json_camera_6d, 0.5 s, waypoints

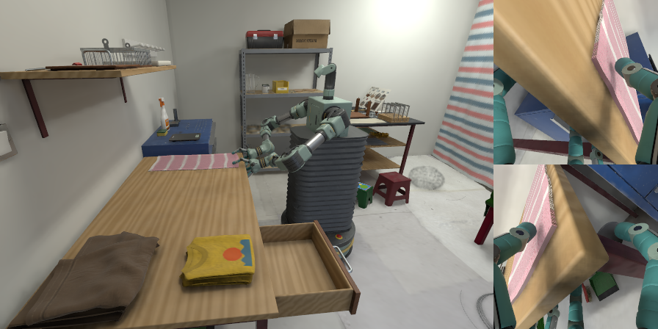R -71 -29 1691, -93 37 -5, 31 85 43, 99, tips 0 -58 147, 50 29 147, -50 29 147. L -58 41 1525, -95 29 12, -32 -87 -37, 99, tips 0 58 147, 50 -29 147, -50 -29 147. Base. Camera 1379, -1 -92 -39
{"right": {"position": [-0.071, -0.029, 1.691], "rotation": [-0.202, -0.384, 0.901, 0.312, 0.847, 0.431], "gripper": 0.099, "thumb": [0.000, -0.058, 0.147], "index": [0.050, 0.029, 0.147], "middle": [-0.050, 0.029, 0.147]}, "left": {"position": [-0.058, 0.041, 1.525], "rotation": [0.001, 0.393, -0.919, -0.318, -0.871, -0.373], "gripper": 0.099, "thumb": [0.000, 0.058, 0.147], "index": [0.050, -0.029, 0.147], "middle": [-0.050, -0.029, 0.147]}, "base": [0.000, 0.000, 0.000]}

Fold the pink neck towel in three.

{"right": {"position": [-0.069, -0.026, 1.692], "rotation": [-0.202, -0.384, 0.901, 0.312, 0.847, 0.431], "gripper": 0.100, "thumb": [0.000, -0.058, 0.147], "index": [0.050, 0.029, 0.147], "middle": [-0.050, 0.029, 0.146]}, "left": {"position": [-0.055, 0.043, 1.526], "rotation": [0.001, 0.393, -0.919, -0.318, -0.871, -0.373], "gripper": 0.100, "thumb": [0.000, 0.058, 0.147], "index": [0.050, -0.029, 0.147], "middle": [-0.050, -0.029, 0.147]}, "base": [0.000, 0.000, 0.000]}
